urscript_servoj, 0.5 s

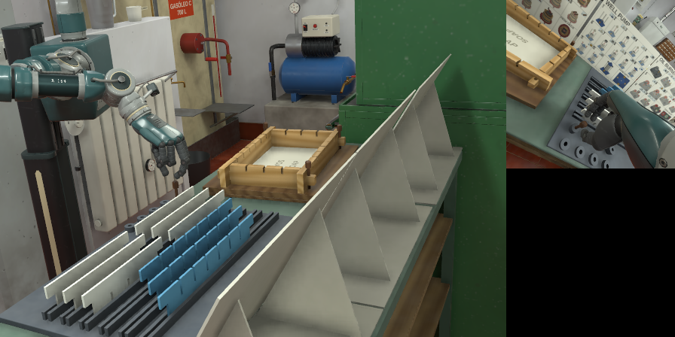R joints 54 108 -61 134 60 -57 63, 385 -391 105, 2 0 -100, 93 -37 2, 23, tips 15 28 124, 23 66 125, 6 66 125, -10 40 66, -21 39 60. Torso joints 657. Base. Camera 719 -1637 551, -11 94 -34, 99 9 -7
servoj([0.9479, 1.8913, -1.0567, 2.3428, 1.0529, -1.0036, 1.0968])
rq_move(195)
set_thumb([0.015, 0.028, 0.124])
set_index([0.023, 0.066, 0.125])
set_middle([0.006, 0.066, 0.125])
set_ring([-0.010, 0.040, 0.066])
set_little([-0.021, 0.039, 0.060])
set_torso([0.657])
set_base([0.000, 0.000, 0.0000])

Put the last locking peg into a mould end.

servoj([0.9241, 1.8716, -1.0978, 2.3228, 1.0091, -0.9608, 1.1128])
